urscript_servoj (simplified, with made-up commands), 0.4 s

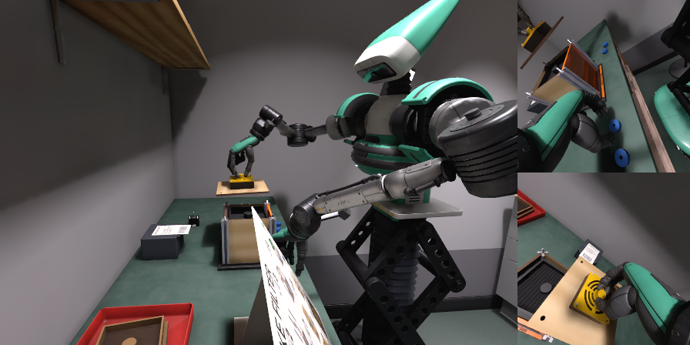R joints 67 52 -60 123 50 -90 60, 462 -145 250, -1 -1 -100, 100 1 -1, 11, tips 15 35 123, 24 61 125, 6 61 125, -11 43 56, -22 41 51. L joints 89 65 -121 122 86 -28 -25, 333 130 55, 0 0 -100, -26 96 0, 37, tips 15 -21 124, 24 -73 125, 6 -73 125, -10 -40 66, -21 -39 60. Torso joints 366. Base. Camera 479 788 450, -8 -98 -21, -100 8 0
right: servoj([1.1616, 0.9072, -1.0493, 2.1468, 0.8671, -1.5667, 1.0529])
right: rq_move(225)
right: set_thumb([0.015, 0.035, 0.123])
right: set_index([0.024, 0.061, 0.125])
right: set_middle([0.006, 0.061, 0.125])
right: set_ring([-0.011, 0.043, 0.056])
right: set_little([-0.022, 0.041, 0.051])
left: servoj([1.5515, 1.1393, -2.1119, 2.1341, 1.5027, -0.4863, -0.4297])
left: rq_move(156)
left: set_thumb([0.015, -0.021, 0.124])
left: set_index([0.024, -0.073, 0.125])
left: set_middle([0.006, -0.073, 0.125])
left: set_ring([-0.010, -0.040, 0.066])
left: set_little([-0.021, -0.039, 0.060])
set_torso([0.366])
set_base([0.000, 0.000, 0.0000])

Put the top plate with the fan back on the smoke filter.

right: servoj([1.2126, 0.6582, -1.1456, 2.0256, 0.7681, -1.6354, 1.1459])
right: rq_move(255)
right: set_thumb([0.016, 0.052, 0.117])
right: set_index([0.022, 0.053, 0.123])
right: set_middle([0.005, 0.052, 0.121])
right: set_ring([-0.011, 0.044, 0.055])
right: set_little([-0.021, 0.041, 0.051])
left: servoj([1.5523, 1.1387, -2.1120, 2.1369, 1.4971, -0.4863, -0.4230])
left: rq_move(155)
left: set_thumb([0.015, -0.020, 0.124])
set_base([0.000, 0.000, 0.0001])
